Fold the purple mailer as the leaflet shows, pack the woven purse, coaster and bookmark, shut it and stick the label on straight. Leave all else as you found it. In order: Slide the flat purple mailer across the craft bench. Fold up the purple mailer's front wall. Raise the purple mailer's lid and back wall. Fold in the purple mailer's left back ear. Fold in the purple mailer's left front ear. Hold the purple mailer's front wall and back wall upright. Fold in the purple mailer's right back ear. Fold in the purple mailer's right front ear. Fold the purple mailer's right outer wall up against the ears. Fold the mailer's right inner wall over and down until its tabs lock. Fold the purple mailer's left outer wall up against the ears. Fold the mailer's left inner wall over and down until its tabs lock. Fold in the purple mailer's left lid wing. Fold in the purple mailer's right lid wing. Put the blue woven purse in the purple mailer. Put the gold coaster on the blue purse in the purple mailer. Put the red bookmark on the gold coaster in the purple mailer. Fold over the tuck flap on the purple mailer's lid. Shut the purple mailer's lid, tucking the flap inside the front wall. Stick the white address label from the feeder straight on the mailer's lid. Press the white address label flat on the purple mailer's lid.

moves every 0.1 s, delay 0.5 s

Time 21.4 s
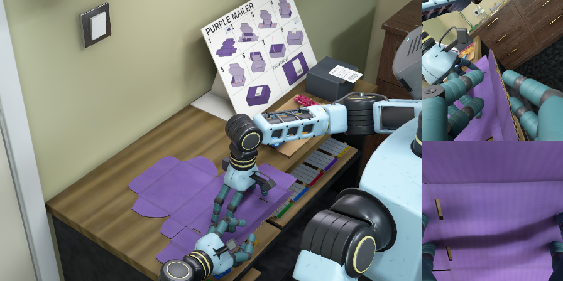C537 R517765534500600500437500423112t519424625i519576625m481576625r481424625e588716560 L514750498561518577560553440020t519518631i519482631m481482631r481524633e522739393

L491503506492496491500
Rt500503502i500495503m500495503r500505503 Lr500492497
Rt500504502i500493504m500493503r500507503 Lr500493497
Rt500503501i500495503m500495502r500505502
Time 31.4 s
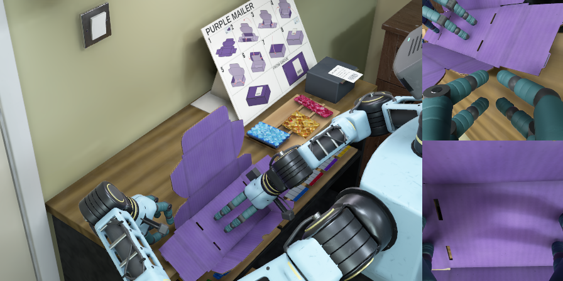C537 R518764533455582535437499422112t518422624i519578624m481578624r481422624e598718566 L471745500541574554454567442008t519512631i519488631m481488631r481512631e493722411

L499501502
L498502503
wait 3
L508508508t500496500i500504500m500504500r500497500
L517515514t500495500i500505500m500505500r500495500
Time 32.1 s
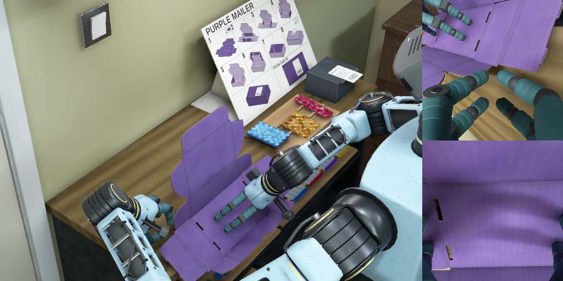C537 R518764533455582535437499422112t518422624i519578624m481578624r481422624e598718566 L471745500540574554452567443008t519512631i519488631m481488631r481512631e493722411

L525517515500499500500t500495500i500505500m500505500
L528514511t500495500i500505500m500505500r500495500
L528508503t500497498i500504498m500504498r500496498
L528502496t500488494i500518491m500518491r500483491
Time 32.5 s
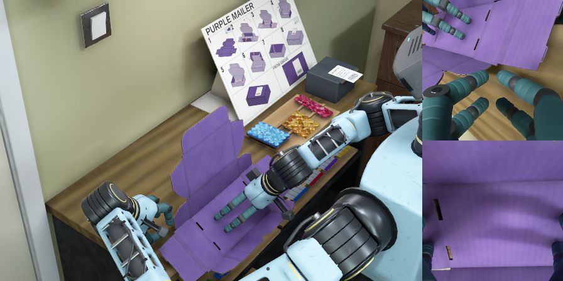C537 R518764533455582535437499422112t518422624i519578624m481578624r481422624e598718566 L471746501540574554452567443007t519512631i519488631m481488631r481511631e493722412

L527499493t500484492i500523487m500523487r500477487
L527497495t500491496i500513494m500513494r500487494
L527497501t500498500i500504499m500503499r500496499
L526497508t500499499i500503498r500497498
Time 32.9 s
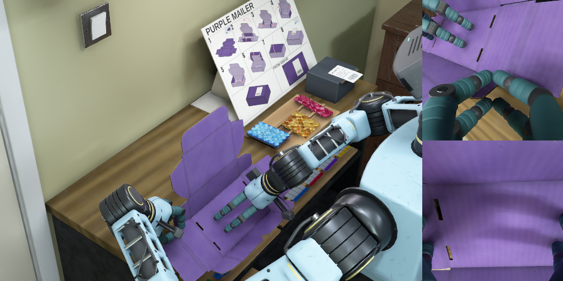C537 R518764533455582535437499422112t518422624i519578624m481578624r481422624e598718566 L480751505539574554452567443000t519506631i519493631m481493631r481507631e496725410

L524499515m500503498r500497498
L521499520m500503498
L515501524i500504498
L509502527
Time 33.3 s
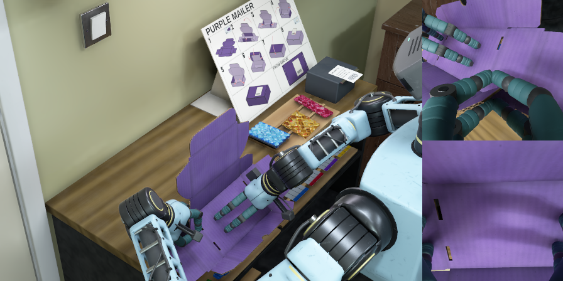C537 R518764533455582535437499422112t518422624i519578624m481578624r481422624e598718566 L490750502539574554452567443000t519505631i519494631m481495631r481506631e498725404

L501503528
L497503526
L496503518m500502499
L498501509
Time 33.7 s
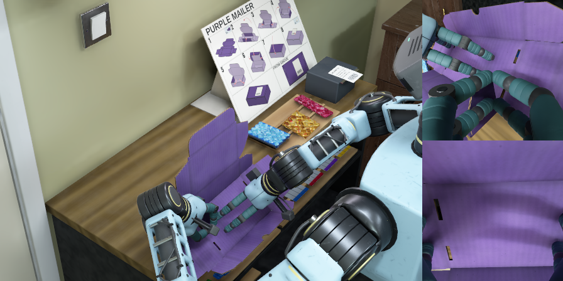C537 R518764533455582535437499422112t518422624i519578624m481578624r481422624e598718566 L497750508539574554452567443000t519506630i519493630m481495630r481507630e498727408

L499499502
L501494497r500497499
L501483492t500498499
L500472488i500503498
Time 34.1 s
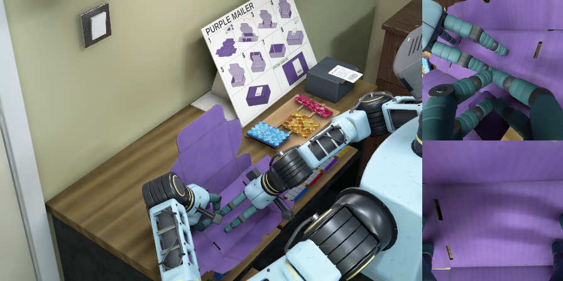C537 R518764533455582535437499422112t518422624i519578623m481578624r481422624e598718566 L497750516540574554452567443000t519506630i519493630m481494630r481507630e497729416

L498465487
R498506505500500500500 L495465486
R497506505496500495500 L488472473498500498500
R496507506491500489500 L485483458
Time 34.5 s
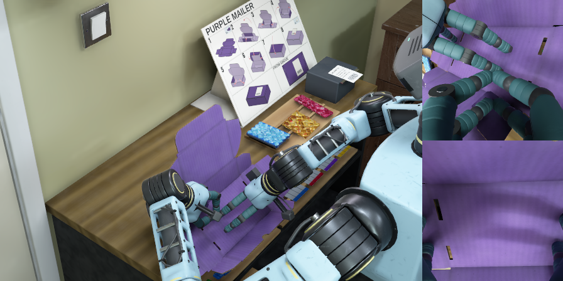C537 R518764533455582535437499422112t518422624i519578623m481578624r481422624e598718566 L497748515539574554453567443000t519506630i519493630m481494630r481507630e497729416

R496507506487500482500 L495500452500500499500
R496508506484500479500 L511516454502501503500
R496508505484500479500 L526530459505501507500r500496499e529479435
R497509505485501481500 L534538463507502509500e544496442
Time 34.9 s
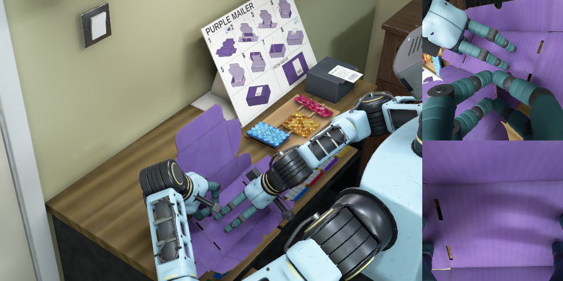C537 R518764533456583534437499422112t518422624i519578623m481578624r481422624e598718566 L496737509539574554453567442000t519506630i519493630m481494630r481507630e495724412

R498509504486500482500 L534539468507502510500e555513455
R499509504486500482500 L528534473506501509500e557521468
R499509503489500486500 L519525481503500506500
R500509502493500491500 L510514489
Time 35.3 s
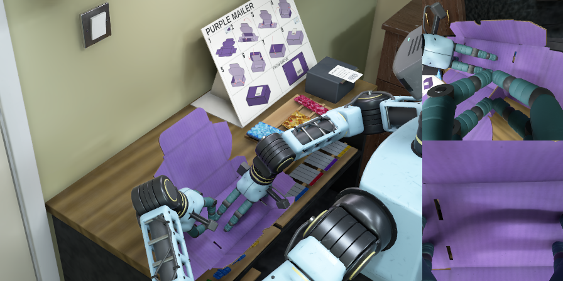C537 R517764534477595519437500422112t518422624i519578623m481578624r481422624e594717564 L497740493537574556451567444000t519506630i519493630m481494630r481507630e500719393

L505506496500500501500t500499499
L502502500
hold
L500500501
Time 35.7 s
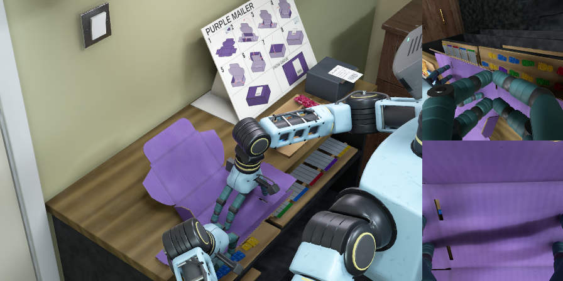C537 R517765534497600503437500422112t518422624i519578623m481578624r481422624e589715561 L506751483530573562444566450000t519506630i519493630m481494630r481507631e518723380

hold
Lt500498500
hold
L501499500
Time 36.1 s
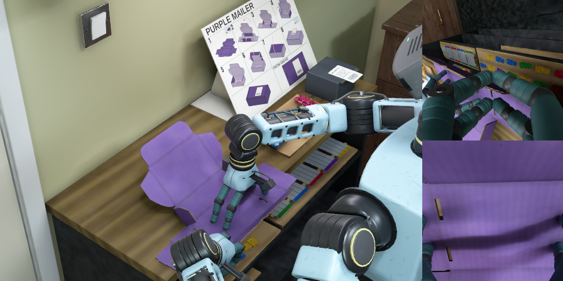C537 R517765534500600500437500422112t518422624i519578623m481579624r481422623e588715560 L507753482529573562443565450000t519506630i519493630m481494630r481507631e520724379

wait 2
Li500504499
L500500501
hold
L500501502500500501500
L497507504504500506500
L494515507508500511500
L490521511512500516500
L487522514514500518500
L485513518511500515500
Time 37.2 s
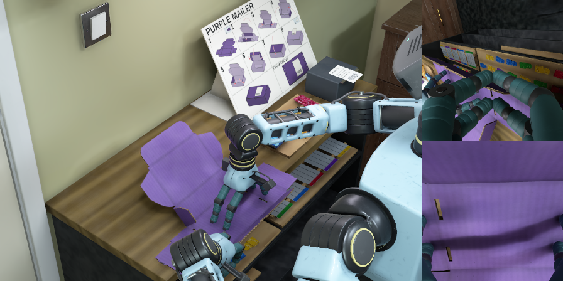C537 R517765534500600500437500422112t518422624i519578623m481579624r481422623e588715560 L507753482529573562443565450000t519506631i519493630m481494630r481507631e520724379

L484501520507500511500
L484491520
L486486521
L490485523
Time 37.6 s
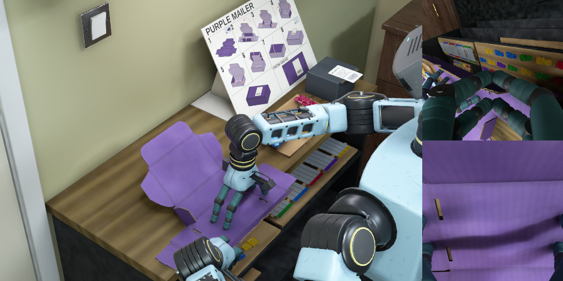C537 R517765534500600500437500422112t518422624i519578623m481579624r481422623e588715560 L505758485520569569435562457000t519506631i519493630m481494630r481507631e526727378

L495486525
L502489526501499500500
L508493526i500503499
L514497524
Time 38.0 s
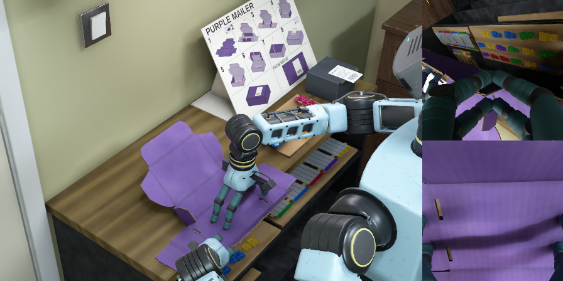C537 R517765534500600500437500422112t518422624i519578623m481579624r481422623e588715560 L499758491513565575428558462000t519506631i519493630m481494630r481507631e523729382

L519501522
L524506517
L526509512
L521509506
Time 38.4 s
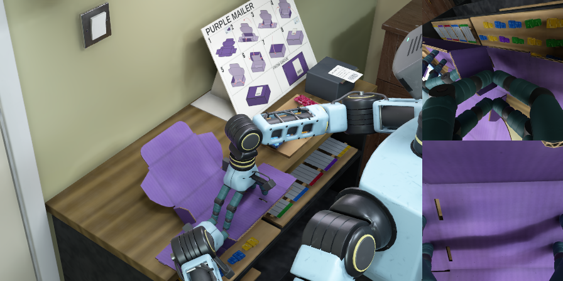C537 R517765534500600500437500422112t518422624i519578623m481579624r481422623e588715560 L498754499512565575428558462000t519506631i519494630m481494630r481507631e517731388

L514507503
L507504501
L503501500499500499500
L498491498496500495500
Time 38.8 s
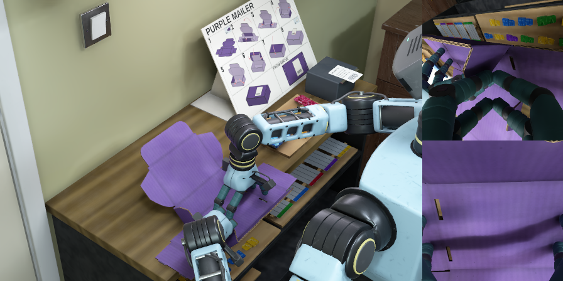C537 R517765534500600500437500422112t518422624i519578623m481579624r481422623e588715560 L504754506512564576428558462000t519506631i519494630m481494630r481507631e517735392

L495480495492500490500t500494497i500509495m500510495r500491495
L497472491489500486500t500486493i500521488m500521488r500479488
L500470487487500483500t500482490i500526483m500526483r500474483e477492513
L495470487486501482500t500490494i500517490m500518490r500483490e476492516
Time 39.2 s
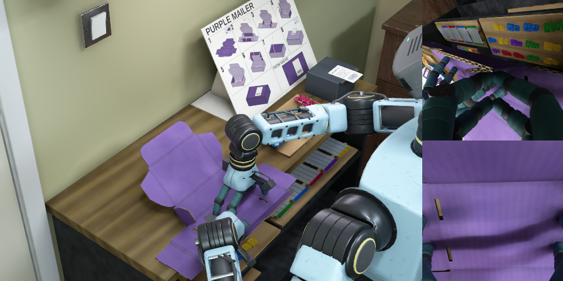C537 R517765534500600500437500422112t518422624i519578623m481579624r481422623e588715560 L509756507512564576428558462000t519506631i519494630m481494630r481507631e518736392

L485471489486501482500t500503499i500500498m500500498r500500498
L467474494486500482500t500513501i500488501m500488501r500512501
L455478498486499481500t500509502i500490502m500490502r500509502
L456486501485495478500t500517502i500481502m500481502r500519502
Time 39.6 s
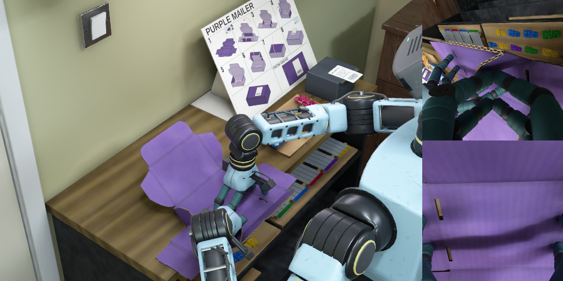C537 R517765534500600500437500422112t518422624i519578623m481579624r481422623e588715560 L508750505519569569435562456000t519505630i519495630m481495630r481505630e512733396

L465494501484490475500t500524501i500474501m500474501r500526501
L475502501482484472500t500531500i500467500m500467500r500533500
L481506500482480471500
L483508500481478470500r500515499
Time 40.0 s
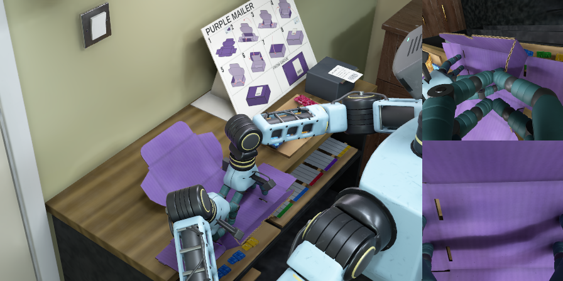C537 R517765534500600500437500422112t518422624i519578623m481579624r481422623e588715560 L502741501535574557449566445005t519512630i519490630m481490630r481510630e502730404

L483508500480477470500
L482508500480477469500i500498500
L482508500480478469500t500501500m500499500
L481508500480478469500
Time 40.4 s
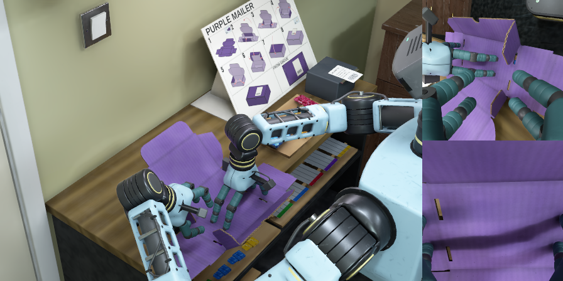C537 R517765534500600500437500422112t518422624i519578623m481579624r481422623e588715560 L490739501551571548477565428061t519540632i519462632m481462632r481538632e497728413

L481508499480478469500
L481508499480478469500
L481508499481478469500
L481508500481478469500
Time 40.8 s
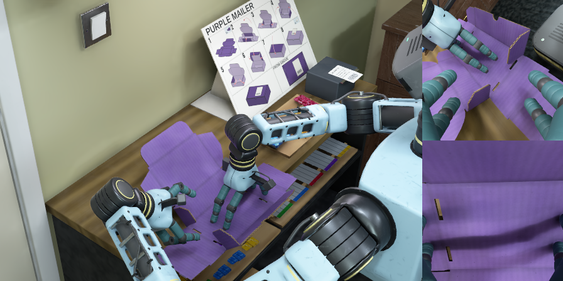C537 R517765534500600500437500422112t518422624i519578623m481579624r481422623e588715560 L484742501563562547520547414079t519547631i519452631m481452631r481548631e496728418

L482507499481479470500
L484506500483481473500
L487506500485485477500
L492504500491490485500
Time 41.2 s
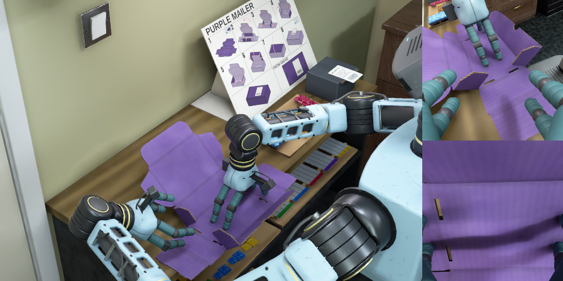C537 R517765534500600500437500422112t518422624i519578623m481579624r481422623e588715560 L477744500571548552553511416080t519548631i519452631m481452631r481548631e495727422

hold
hold
hold
hold
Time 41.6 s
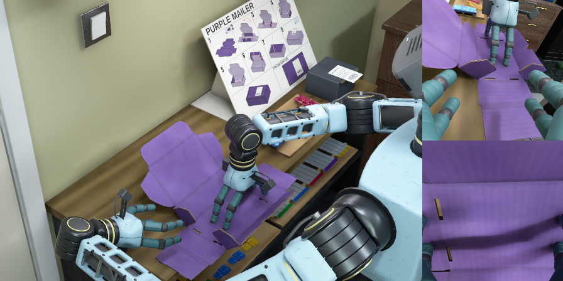C537 R517765534500600500437500422112t518422624i519578623m481579624r481422623e588715561 L471746500572535560569473433080t519548631i519452631m481452631r481548631e494727424

L504508514498498495500
L508515527497497489500
L514517537497497486500
L519515539498499487500
